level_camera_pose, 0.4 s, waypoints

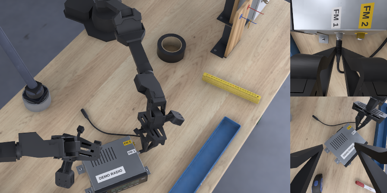R -128 1268 662, 29 84 47, 94 -16 -30, 66. L 56 1436 746, -13 93 -35, -38 28 88, 10. Camera 1481, 3 83 56, 100 -4 0
R468817416529584547594484470066 L514859436487593465462528588010

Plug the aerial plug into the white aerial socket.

L514859436488591460464533587001
